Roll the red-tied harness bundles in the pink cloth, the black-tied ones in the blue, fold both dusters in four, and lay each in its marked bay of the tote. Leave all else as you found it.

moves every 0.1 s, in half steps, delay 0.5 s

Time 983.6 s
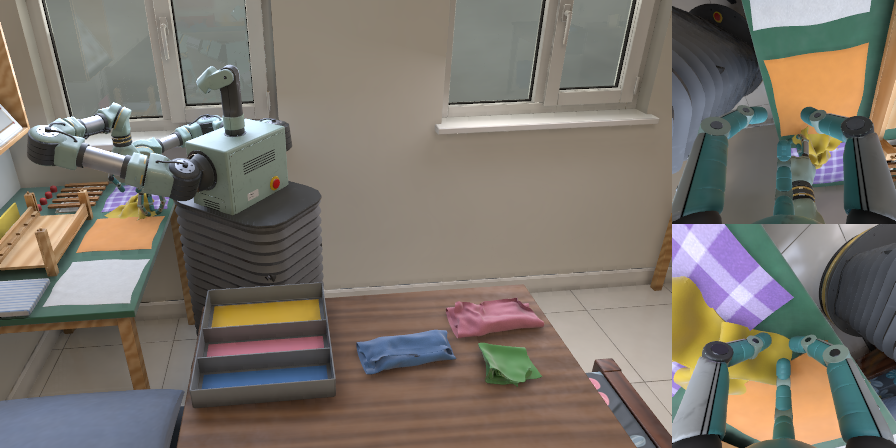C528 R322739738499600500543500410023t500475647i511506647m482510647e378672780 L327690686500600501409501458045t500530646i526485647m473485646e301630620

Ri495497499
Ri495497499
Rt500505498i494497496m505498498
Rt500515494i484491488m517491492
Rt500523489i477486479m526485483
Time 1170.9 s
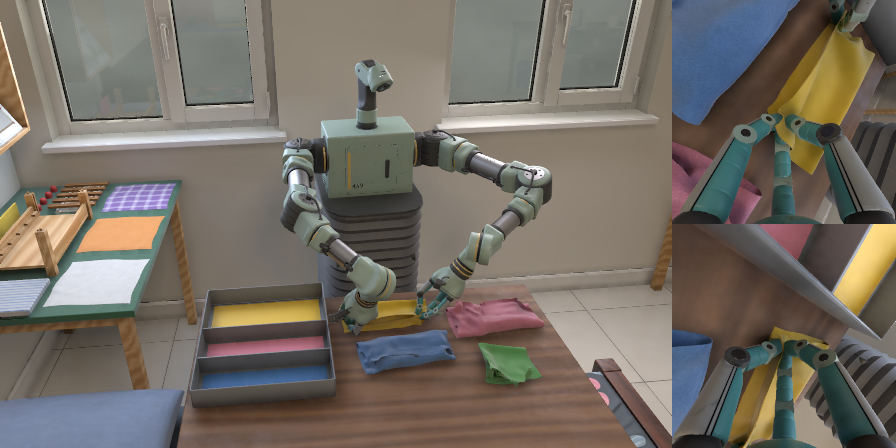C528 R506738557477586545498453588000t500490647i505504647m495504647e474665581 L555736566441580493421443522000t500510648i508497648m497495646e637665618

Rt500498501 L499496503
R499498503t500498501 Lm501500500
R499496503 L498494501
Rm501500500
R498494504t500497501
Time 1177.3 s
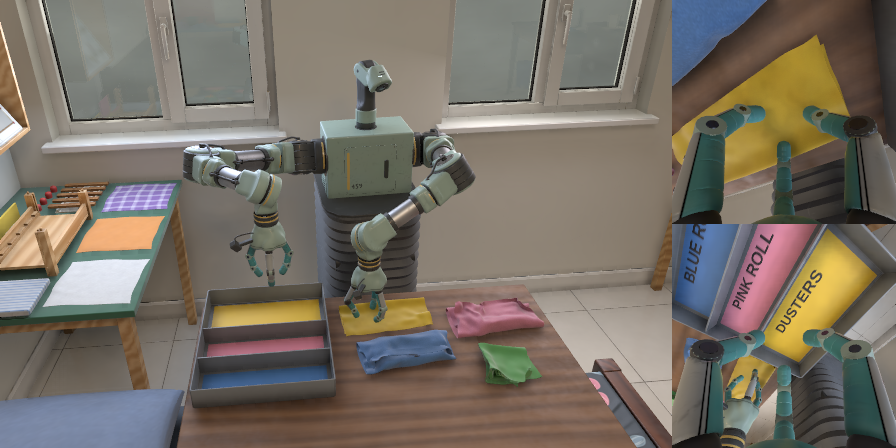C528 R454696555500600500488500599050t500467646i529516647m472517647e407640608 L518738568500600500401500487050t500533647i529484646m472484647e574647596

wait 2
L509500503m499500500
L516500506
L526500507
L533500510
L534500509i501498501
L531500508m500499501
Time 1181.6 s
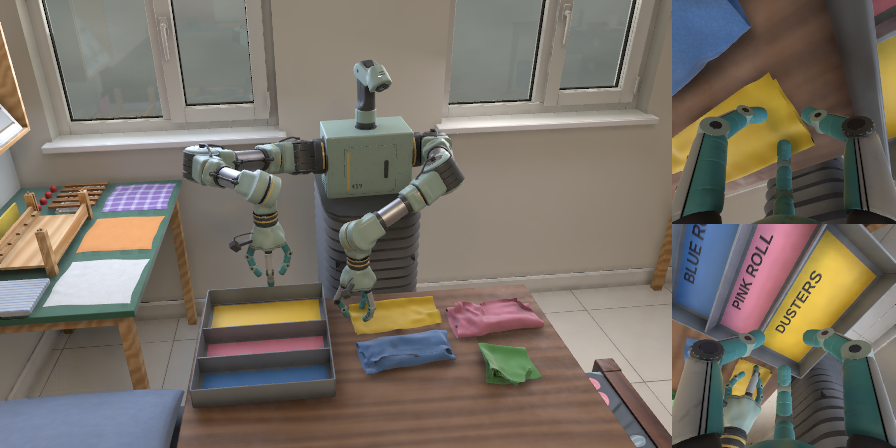C528 R454696555500600500488500599050t500467646i529516647m472517647e407640608 L509736566500600500401500487045t500531647i526485647m474485647e567647597

Li501500500
hold
hold
Lt500495500i497502500m504502500
hold
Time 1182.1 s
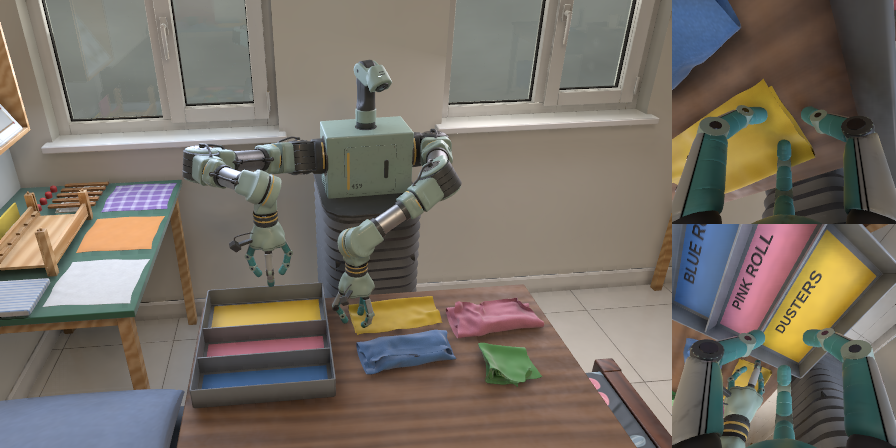C528 R454696556500600500488500599050t500467646i529516647m472517647e407640608 L509739565500600500401500487045t500531647i526485646m473485647e566650596

Lt500495500m504502500
Lt500495500i497502501m504502500
Lt500495500i497502501m504502500
Lt500495500i497502500m504502500
Lt500495500i496503500m504502500
Lt500495500i496503500m504502500
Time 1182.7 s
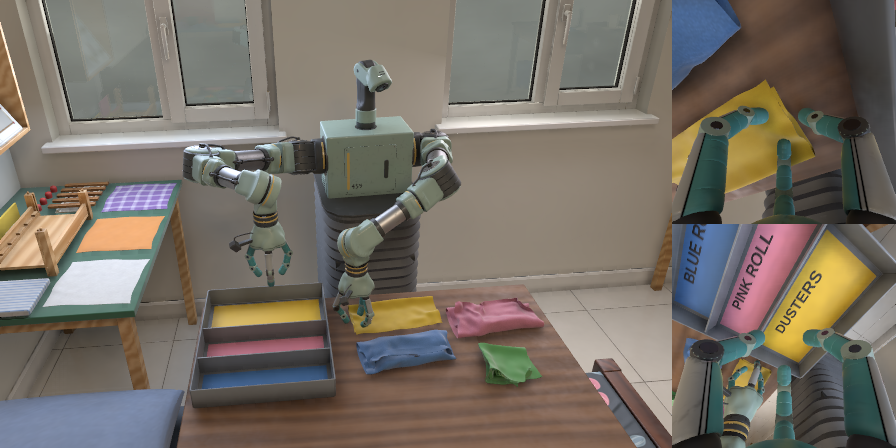C528 R454696556500600500488500599050t500467646i529516647m472517647e407640608 L509739565500600500401500487038t500526647i524486646m476486646e566650596

Lt500495500m504502500
Lt500495500i496502500m504503500
Lt500495500i496502500m504503500
Lt500495500i496502500m505503500
Lt500495500i496502500m505502500
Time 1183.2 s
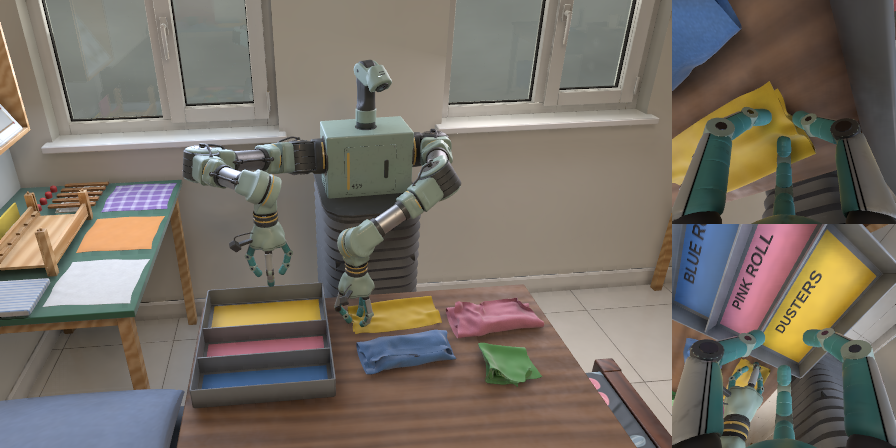C528 R454696556500600500487500599050t500467646i529516647m472517647e407640608 L509739565500600500401500487026t500518647i520489646m481489647e566650596

Lt500495500i495502500m505502500
Lt500495500m505502500
Lt500494500i495502500m505503500
Lt500494500i495502500m501501500
Lt500494499i495502500
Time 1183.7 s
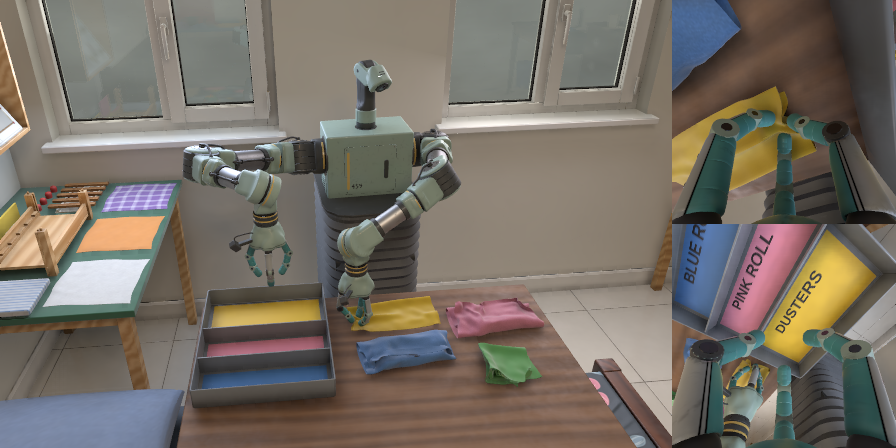C528 R454696556500600500488500599050t500467646i529516647m472517647e407640608 L509739565500600500401500487016t500511647i517491647m485492647e566650596

Lt500494499i494503500
Li494503499m501501499
Lt500493496i493504496m508505496
Lt500488493i487508492m515508492
Lt500485491i483510489m520511489
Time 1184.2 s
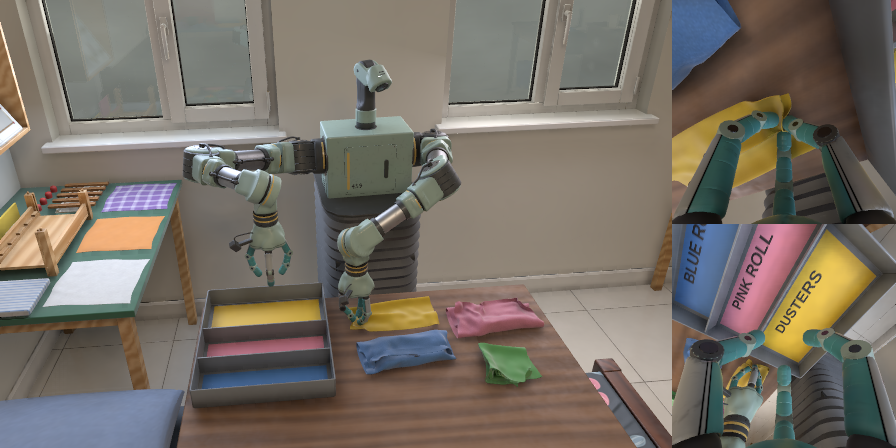C528 R454696556500600500488500599050t500467646i529516647m472517647e407640608 L509739565500600500401500487008t500505648i513493647m486492648e566650596

hold
hold
L502504503
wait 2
L502498503499500503500
L505494504500500507500
L507484503499500510500
L509476503498500515500
L508468505497500518500
L509466503497500518500
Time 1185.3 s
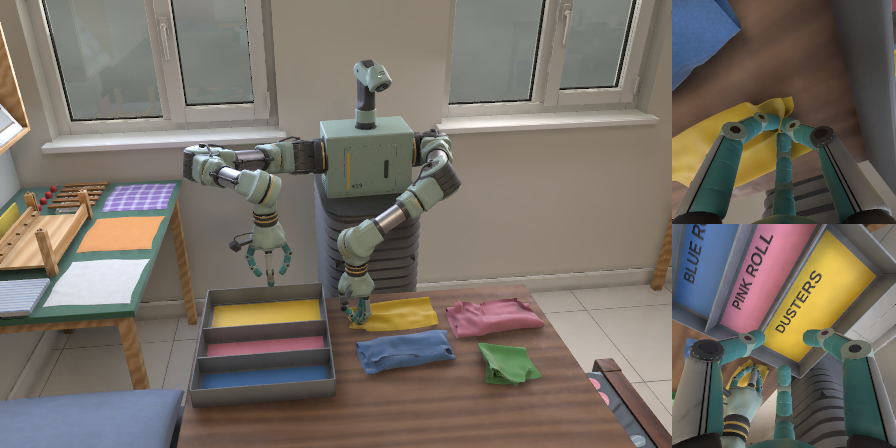C528 R454696556500600500488500599050t500467646i529516647m472517647e407640608 L509739565500600500401500487005t500503647i511493647m487492647e566650596

L507468503498500515500
L507474503499500513500
hold
L502490503
hold
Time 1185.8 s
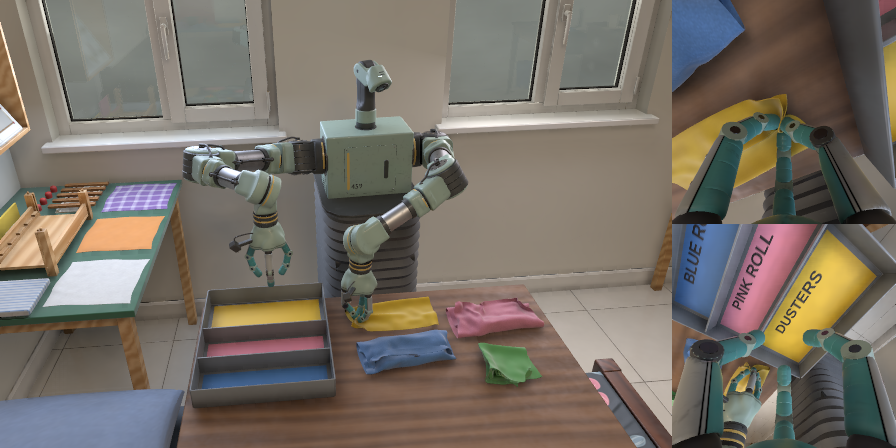C528 R454696555500600500488500599050t500467646i529516647m472517647e407640608 L510736565492600499401492488004t500503647i511493647m488493647e573648596

hold
hold
hold
hold
hold
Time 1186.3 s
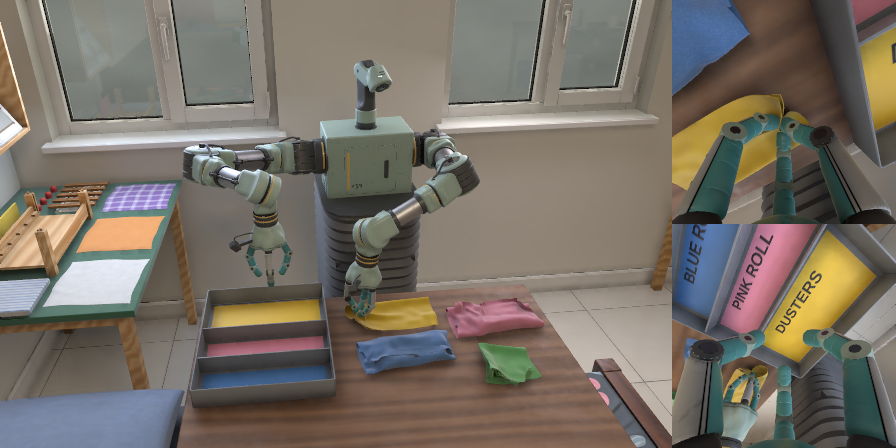C528 R454696555500600500488500599050t500467646i529516647m472517647e407640608 L510732566485599498402485488004t500503647i511493647m488493647e578647596

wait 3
L504492502499500506500
L507486503498500511500
L514480503497500521500
L519474504497500528500
L523472507497500533500
L525472505496500534500
L528474506496500534500
L529476505496500534500
L532478506497500535500
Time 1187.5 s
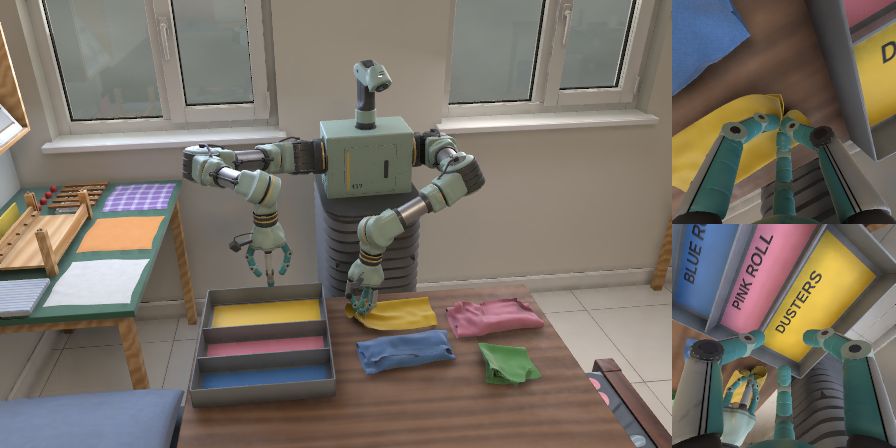C528 R454696555500600500488500599050t500467646i529516647m472517647e407640608 L512730566475597497404475488004t500503647i511493647m488493647e585648596

L533480507497500535500
L536482508497500535500
L536484508497500533500
L534488504497500528500
L527490504498500523500
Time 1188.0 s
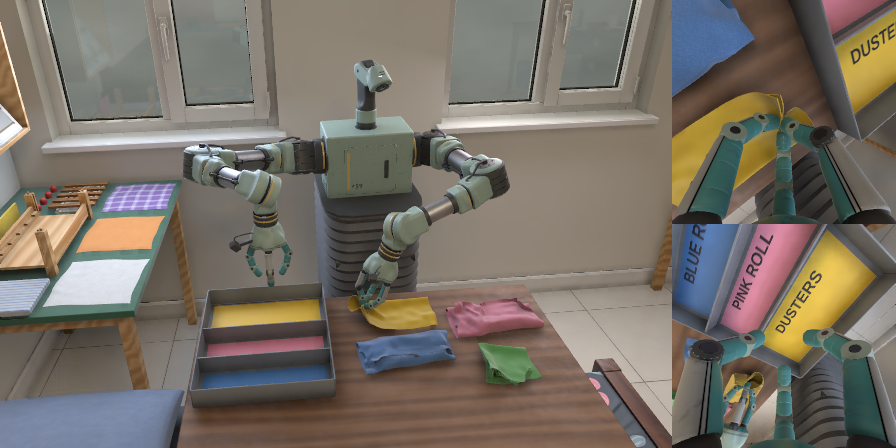C528 R454696555500600500488500599050t500467646i529516647m472517647e407640608 L516725566456590494411456489004t500503647i511493647m488493647e602652599

L518494505
L509494503498500508500
hold
hold
hold
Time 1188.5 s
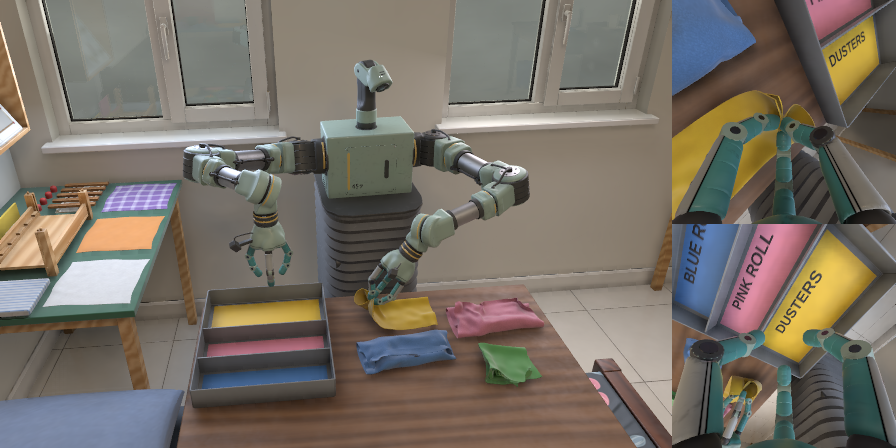C528 R454696556500600500487500599050t500467646i529516647m472517647e407640608 L522723567439579492422438490004t500503647i510493647m488493647e618660605

hold
hold
hold
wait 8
L507498503500500504500
L512496504499500510500
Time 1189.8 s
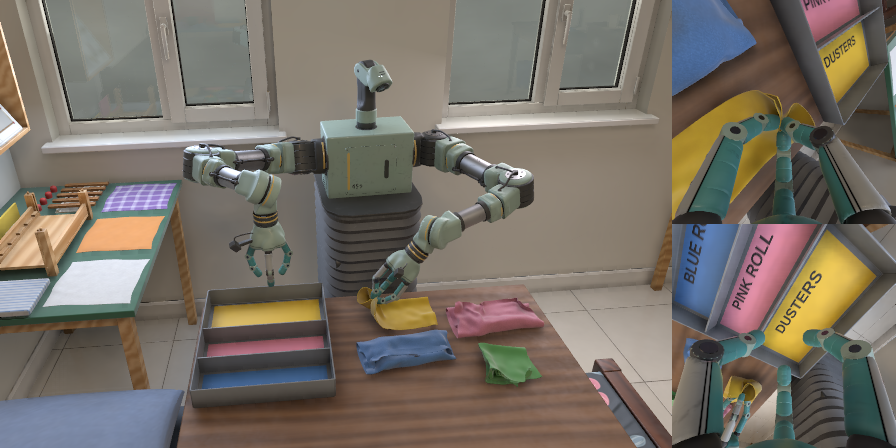C528 R454696555500600500488500599050t500467646i529516647m472517647e407640608 L523722567436576492424436490004t500503647i510493647m488493647e620662606

L523496507499500517500
L530496507496500524500
L536496508496500527500
L538498507495500529500
L538498507496500531500
L538500507496500531500
